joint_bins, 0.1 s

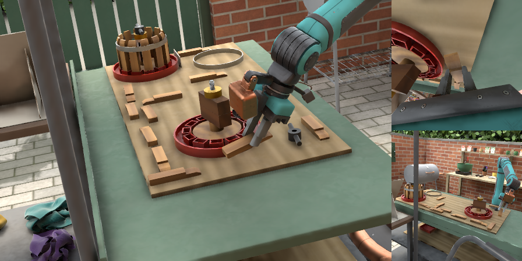R joints -41 -7 115 -25 52 19, 552 334 77, 49 -1 -87, -48 83 -28, 25. Base. Camera 521 1639 711, 11 -90 -42, -99 -6 -12

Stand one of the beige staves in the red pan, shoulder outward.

128 135 120 124 146 107 0 128 128 128
